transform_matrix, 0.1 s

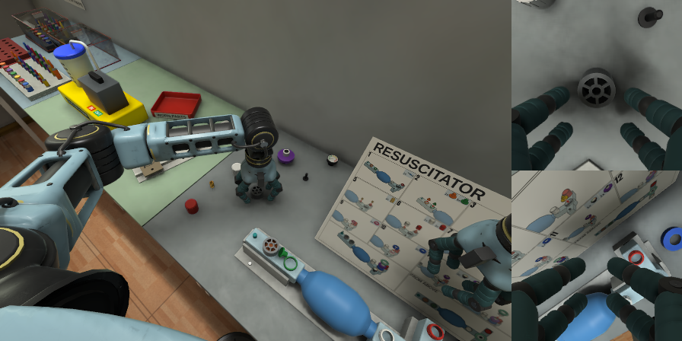R 363 -203 171, 0 1 -100, -80 -60 -1, 18, tips 19 -17 131, 19 17 131, -19 17 131, -19 -17 131. L 467 183 35, 0 0 -100, 53 -85 0, 46, tips 18 31 131, 19 -31 131, -19 -30 131, -19 31 131. Base. Camera 123 32 583, 58 27 -77, 42 -91 0
right matrix: 0.599 -0.800 0.003 0.363 -0.800 -0.599 0.007 -0.203 -0.004 -0.006 -1.000 0.171; gripper: 0.018; thumb: 0.019 -0.017 0.131; index: 0.019 0.017 0.131; middle: -0.019 0.017 0.131; ring: -0.019 -0.017 0.131
left matrix: 0.851 0.526 -0.002 0.467 0.526 -0.851 0.002 0.183 0.000 -0.002 -1.000 0.035; gripper: 0.046; thumb: 0.018 0.031 0.131; index: 0.019 -0.031 0.131; middle: -0.019 -0.030 0.131; ring: -0.019 0.031 0.131
base: 0.000 0.000 0.000

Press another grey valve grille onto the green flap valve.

right matrix: 0.599 -0.800 0.003 0.363 -0.800 -0.599 0.006 -0.203 -0.003 -0.006 -1.000 0.171
left matrix: 0.849 0.528 -0.001 0.466 0.528 -0.849 0.002 0.183 0.000 -0.002 -1.000 0.021; gripper: 0.039; thumb: 0.019 0.026 0.131; index: 0.019 -0.026 0.131; middle: -0.019 -0.025 0.131; ring: -0.019 0.026 0.131
base: 0.000 0.000 0.001
